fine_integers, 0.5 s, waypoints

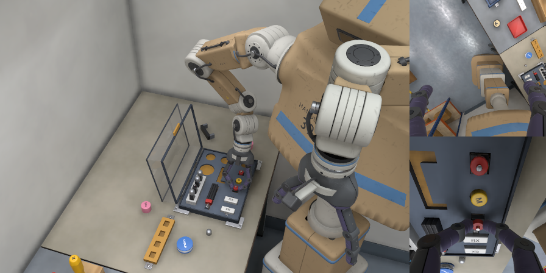R 52 -337 39, 30 18 -93, -51 86 0, 12, tips 0 -14 146, 0 14 146. L 377 143 666, 2 0 -100, 0 -100 0, 126, tips 0 75 146, 0 -74 147. Base. Camera 766 337 1275, -46 -53 -71, -75 66 -1
5179,-33693,3886,-7335,26909,1402,1185,0,-1422,14591,0,1423,14643,37734,14285,66602,31373,-13,287,12610,0,7454,14602,0,-7407,14654,0,0,0

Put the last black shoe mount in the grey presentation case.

5216,-33721,3440,-7334,26915,1394,0,0,-904,14384,0,637,14345,37741,14286,66595,31369,-14,283,12610,0,7454,14603,0,-7407,14654,4,1,-2
